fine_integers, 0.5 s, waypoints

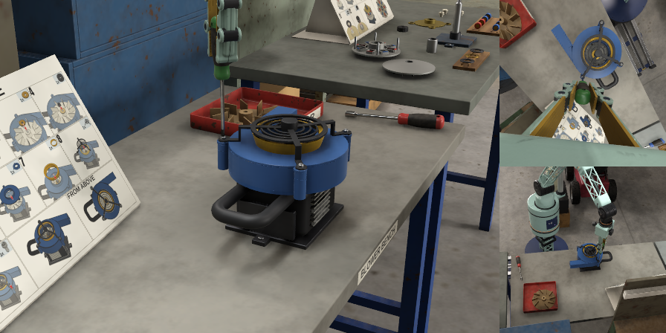R 829 -49 309, 0 0 -100, -33 94 0, 30. Base. Camera 817 1107 603, -3 -92 -40, -100 3 0
82938,-4873,30894,-5290,30918,59,2998,0,0,0

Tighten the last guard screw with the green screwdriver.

82928,-4926,30491,-2118,31364,-5,0,-6,10,1
